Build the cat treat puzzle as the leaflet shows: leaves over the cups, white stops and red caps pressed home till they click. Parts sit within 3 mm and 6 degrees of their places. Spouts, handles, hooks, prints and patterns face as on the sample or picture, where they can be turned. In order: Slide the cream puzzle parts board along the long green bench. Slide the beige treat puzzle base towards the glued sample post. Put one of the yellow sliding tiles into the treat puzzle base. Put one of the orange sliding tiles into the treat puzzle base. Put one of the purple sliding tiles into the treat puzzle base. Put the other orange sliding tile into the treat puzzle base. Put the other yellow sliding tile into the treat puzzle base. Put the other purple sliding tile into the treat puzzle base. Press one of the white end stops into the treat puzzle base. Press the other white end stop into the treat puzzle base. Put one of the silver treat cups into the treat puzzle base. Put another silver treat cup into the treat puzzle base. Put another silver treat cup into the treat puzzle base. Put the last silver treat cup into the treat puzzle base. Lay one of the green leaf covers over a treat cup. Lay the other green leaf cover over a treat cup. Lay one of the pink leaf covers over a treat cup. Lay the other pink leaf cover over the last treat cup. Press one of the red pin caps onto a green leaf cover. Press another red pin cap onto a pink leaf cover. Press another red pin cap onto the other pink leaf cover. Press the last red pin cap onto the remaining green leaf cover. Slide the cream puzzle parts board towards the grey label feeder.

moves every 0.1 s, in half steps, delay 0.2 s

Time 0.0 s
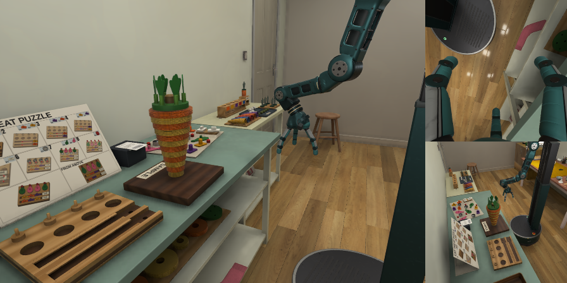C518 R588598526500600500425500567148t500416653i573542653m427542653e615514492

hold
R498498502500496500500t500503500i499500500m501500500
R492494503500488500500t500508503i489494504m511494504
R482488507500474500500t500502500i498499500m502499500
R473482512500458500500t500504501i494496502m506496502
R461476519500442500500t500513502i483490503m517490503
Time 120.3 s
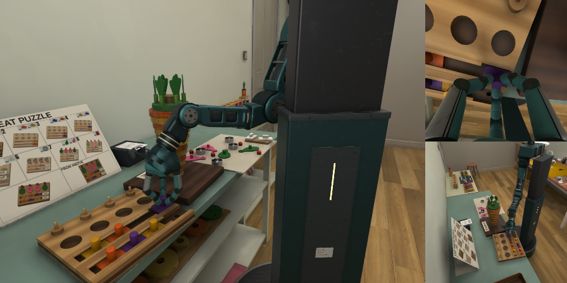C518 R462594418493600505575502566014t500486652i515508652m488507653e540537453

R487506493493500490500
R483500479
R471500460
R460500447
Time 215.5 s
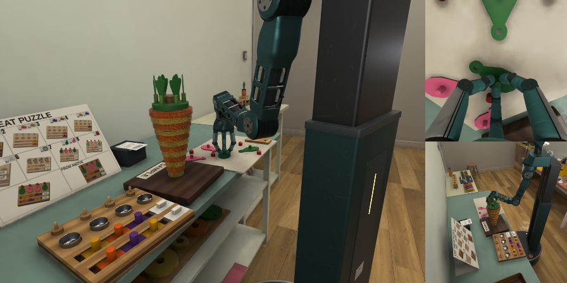C518 R510598531500600500495500400010t500489653i513508653m488507653e535551454

R489426453
R485444423t500509496i489493494m510494495
R481470401t500510495i488493493m511494494
R479490391i486492492m513493493
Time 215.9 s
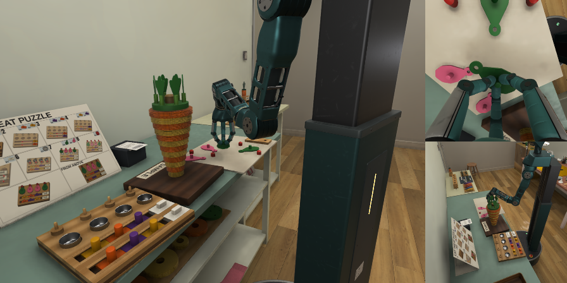C518 R508585524500600500495500400008t500490652i513507653m488507652e535552450

R480500389
R484502389
R486502387
R486502387498498500500
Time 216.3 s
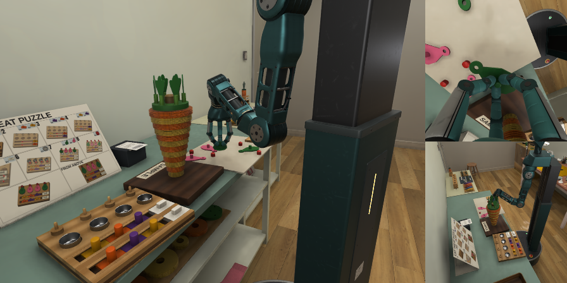C518 R504582502500600501495501400008t500491653i513507653m489507652e542554437

R486500387498496500500
R484500387498492500500
R480500389498486500500
R475502391498480500500
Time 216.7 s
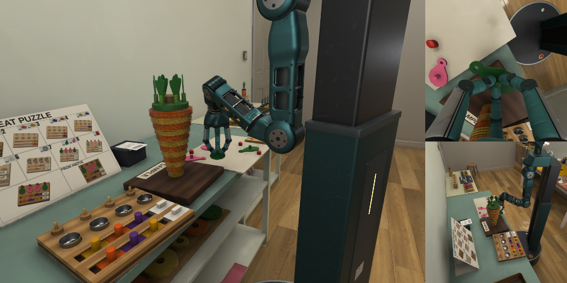C518 R501582479500600501497501400008t500491653i513507653m489507652e552553429

R465502394498474500500
R457502395498468500500
R445502399498464500500
R435502404498462500500
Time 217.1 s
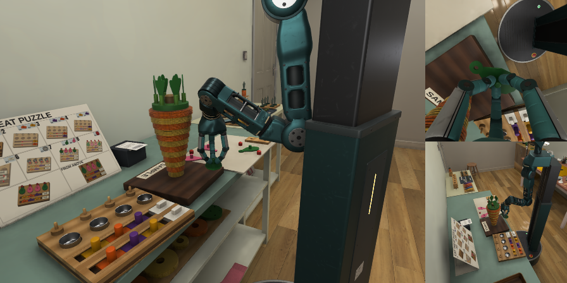C518 R496582456500600501513501401008t500491653i513507653m489507652e557553433

R426500409498464500500
R420500415496464500500
R416500419496466500500
R413500424498470500500
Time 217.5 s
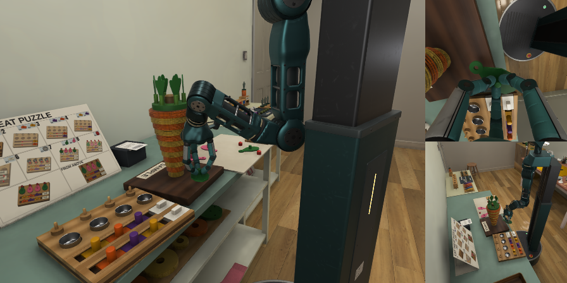C518 R482582437500600501537501407008t500491653i513507653m489507652e545554434

R411500428500472500500
R409500432498474500500
R409500434498476502500
R407498434498478502500
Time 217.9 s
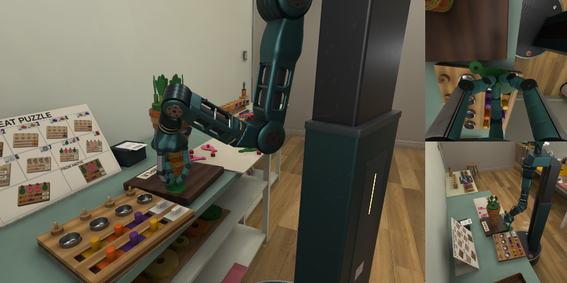C518 R464582421501600501557500418008t500491653i513507653m489507652e528552427

R407498436500478502500
R407498436500478502500
R408500438498480502500
R405500436498480500500
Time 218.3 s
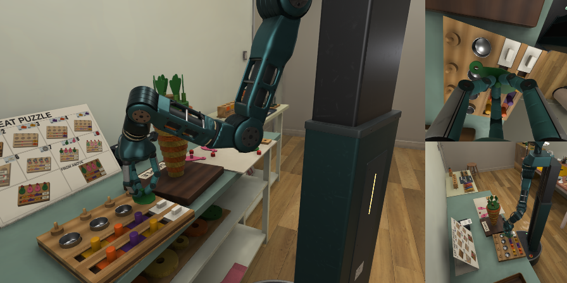C518 R445582408500600501569500428008t500491653i513507653m489507652e512546419

R406500438498482500500
R407500436498482502500
R416502442500484502500
R426506449500486502500
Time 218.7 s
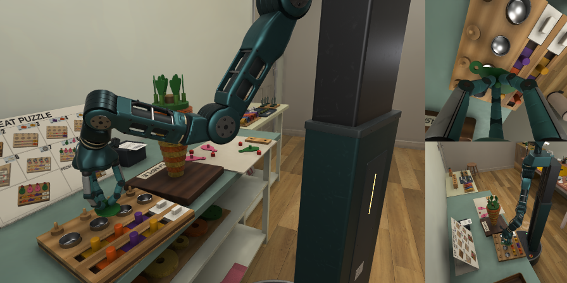C518 R426582394501600500579499438008t500491653i513507653m489507652e496535410

R448510465498490502500
R471514480498494502500
R487512493
hold
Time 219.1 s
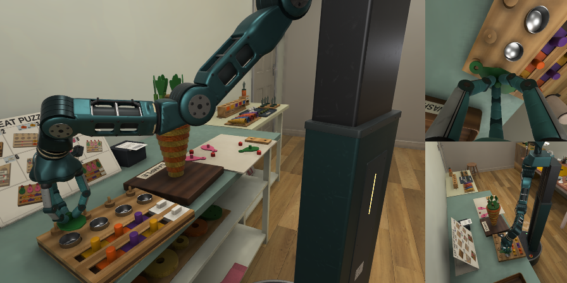C518 R412584385501600500584499446008t500491653i513507653m489507652e486524404

hold
hold
R498508502500496502500
R498516502500494500500i486491492m513494493
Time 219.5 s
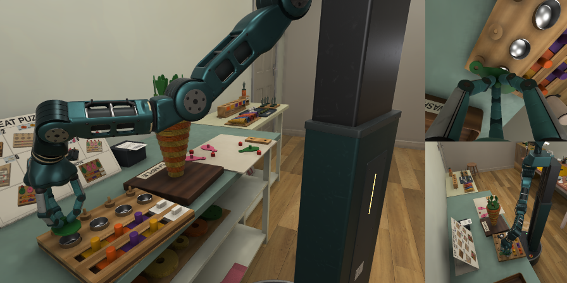C518 R412585384500600500584500446008t500491653i513507653m489507652e485523404

R498518502500496500500
R498512500m513494493
R498508502m513494493
R498502504m513494493
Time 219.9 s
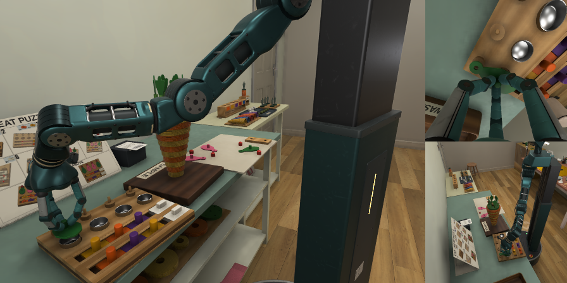C518 R411588385500600500586500449008t500491653i512507653m489507652e485523405

R498500502m513494493
R498502498m513494493
R498506498m513494493
R500510500m513494493
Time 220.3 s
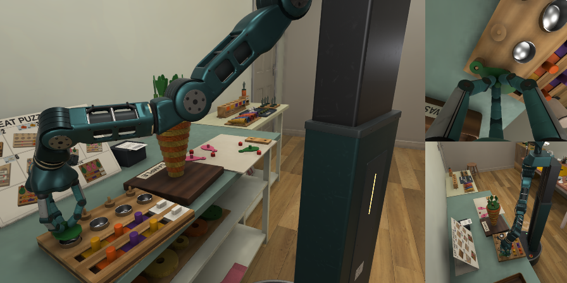C518 R411589385500600500586500448008t500491652i512507653m489507652e485523405

R502514502m513494493
R502516502m513494493
R502512500m513494493
R500504500m513494493
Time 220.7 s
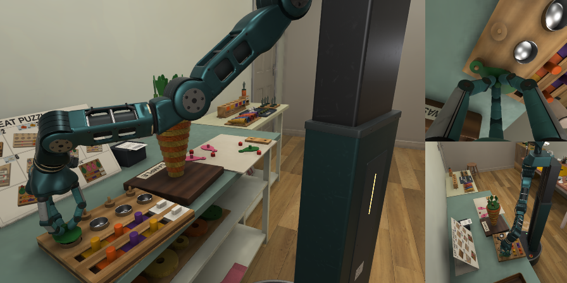C518 R411591385500600500586500448008t500491653i512507653m489507652e485523404

Rm513494493
Rm513494493
Rt500507496i489493494m510496495
R500502500t500503499i496498498m503499498
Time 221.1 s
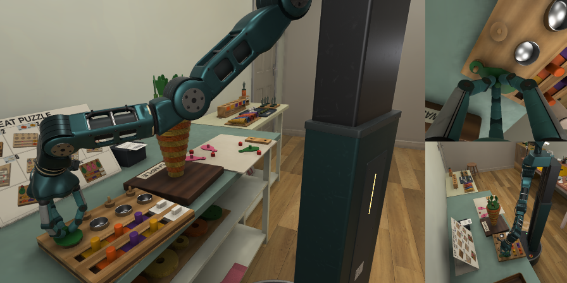C518 R411592385500600500586500448008t500491652i512507653m489507652e485522404

Rt500499500i501500500m499500500
R500500500t500499500i501501500
R500496500t500498500i501501500m499501500
R500484500t500498500i502501500m498501500
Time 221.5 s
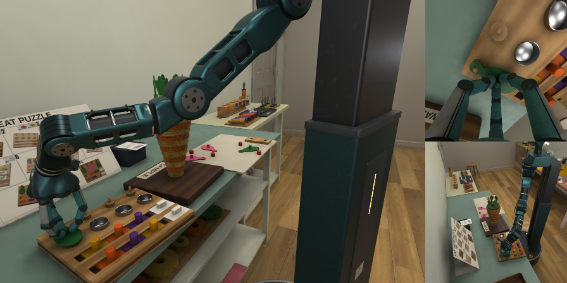C518 R411592385500600500586500448011t500489653i514508653m487507652e484522404

R504472504t500493500i505503500m495503500
R523460514500504500500t500488500i509505500m491505500
R548454529500508500500i506503500m493504500
R575466543500514500500m496502500
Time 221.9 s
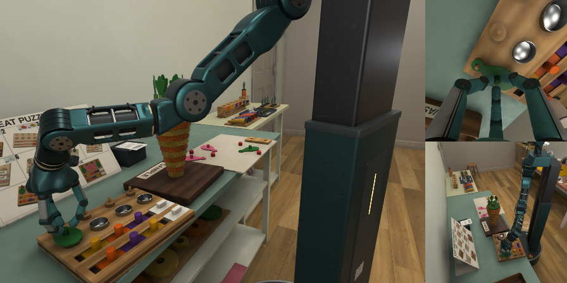C518 R412587386500600500585500448023t500482653i519511653m483510652e487526406

R592486554500516498500
R600498561502518498500
R600500561502518498500
R598502562500518498500
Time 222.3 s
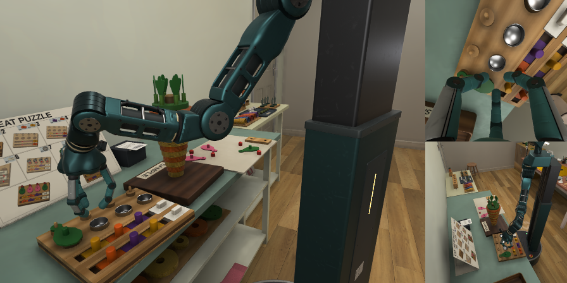C518 R430582396499600500579500439032t500476653i522512653m479512652e502540413

R598502564500518498500
R597500566502518498500
R595500568502520498500
R593502568500520498500
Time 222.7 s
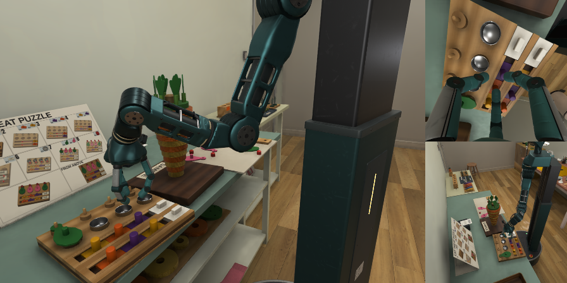C518 R450582409499600500571500429032t500476653i522512653m479512652e519549422

R591502570500522498500
R589500574502526498500
R585500576502528498500
R583502579500532498500
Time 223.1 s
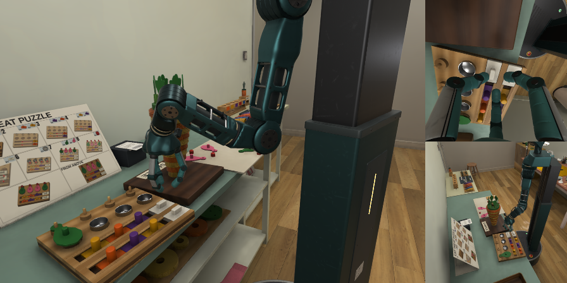C518 R469582424500600500558500419032t500476653i522512653m479512652e535553430

R580502583500538500500
R576500587502544500500
R568500592502548500500
R560500594502554500500
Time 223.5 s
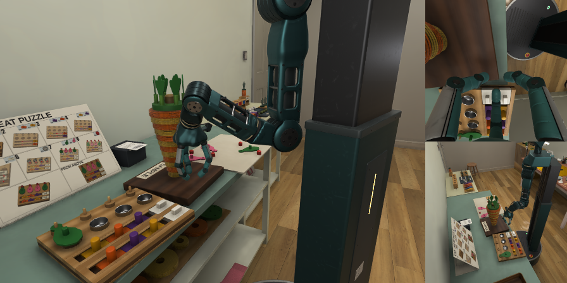C518 R486582441499600499535500406032t500476653i522512653m479512652e551554435

R555500599502560500500
R551500603504562500500
R547498609504564500500
R544498613504564500500
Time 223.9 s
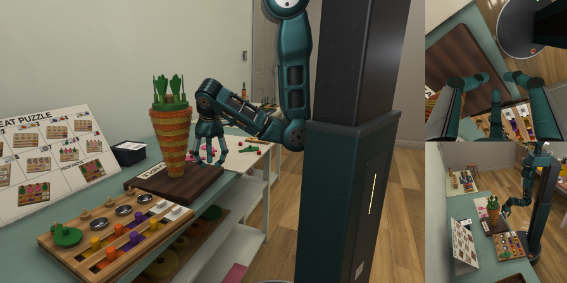C518 R498582461498600500495500400032t500476653i522512653m479512652e556553431

R538498616504564500500
R534500620504560500500
R530500622506556500500
R528498624506554502500
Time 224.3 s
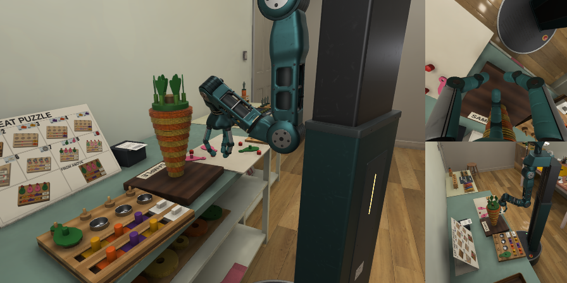C518 R506582484498600502452501412032t500476653i522512653m479512652e546554432

R527496626506552502500
R523496629506550502500
R521496631508552501500
R519496635508554501500
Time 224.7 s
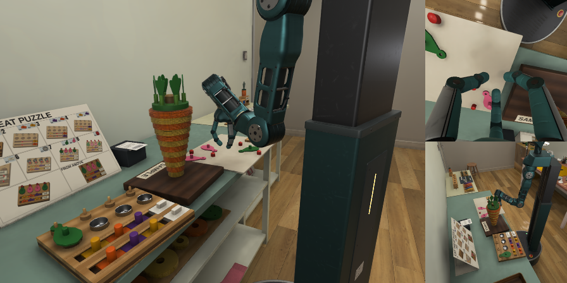C518 R512582510498600505423502437032t500476653i522512653m479512652e535552447

R517496639510556503500
R517494639511558507500
R515492639513564511500
R513490629515566515500
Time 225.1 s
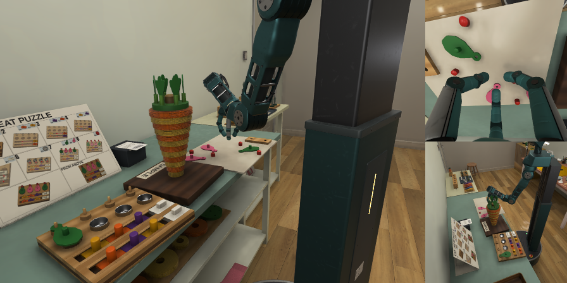C518 R517581538498599512404502472032t500476653i522512653m479512652e527544469

R510490618515568517500
R509490602515572521500
R508490588514576525500
R509494568512580529500
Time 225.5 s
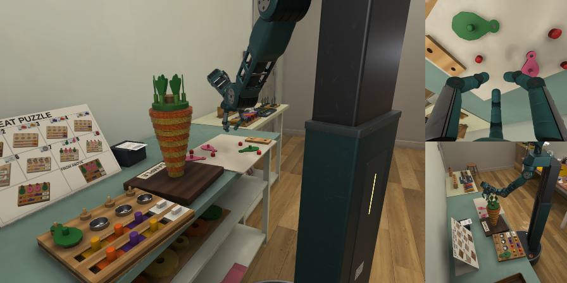C518 R519579563495597523403490521032t500476653i522512653m479512652e525529491

R510496553510586531500
R512500535504592532500
R515502521500594530500
R518506505494596526500
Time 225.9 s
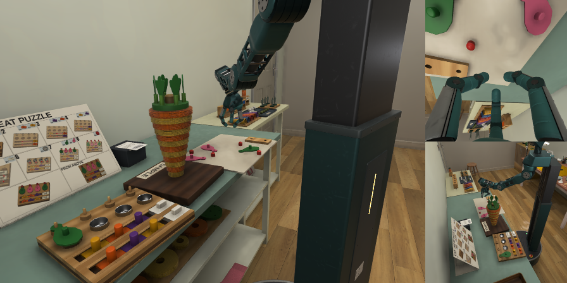C518 R521579575491594533436469570032t500476653i522512653m479512652e529515503

R520508495490596525500
R520504493488596525500
R521502491488596525500
R519500487488592523500
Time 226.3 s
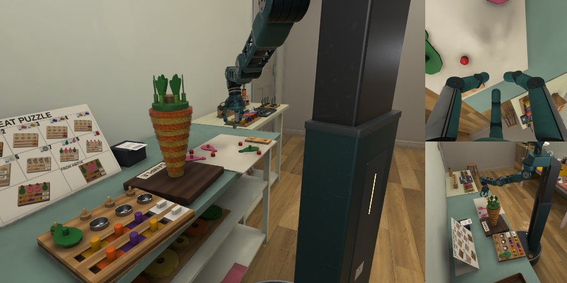C518 R525580575497595532501468595032t500476653i522512653m479512652e535509508

R519500481485588521500
R518500475483586519500
R520504467481582517500
R521508454479576515500
